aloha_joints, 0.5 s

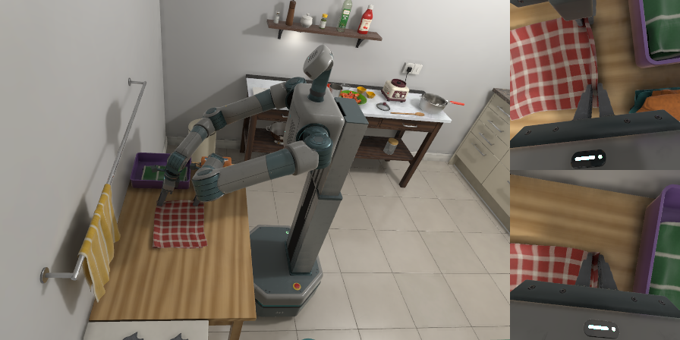R joints 63 3 -84 70 48 -74 -113, 698 79 16, 31 7 -95, 4 -100 -6, 15. L joints 79 20 -117 113 49 -75 108, 530 72 16, 31 7 -95, 4 -100 -6, 13. Torso joints 786. Base. Camera 486 1224 1238, -14 -75 -65, -99 7 13
[1.381, 0.344, -2.047, 1.968, 0.859, -1.309, 1.888, 0.10, 1.102, 0.060, -1.468, 1.220, 0.836, -1.290, -1.966, 0.11, 0.786, 0.000, 0.000, 0.000]

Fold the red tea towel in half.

[1.380, 0.345, -2.051, 1.963, 0.866, -1.310, 1.879, 0.08, 1.096, 0.055, -1.465, 1.207, 0.842, -1.278, -1.973, 0.09, 0.786, 0.000, 0.000, 0.000]
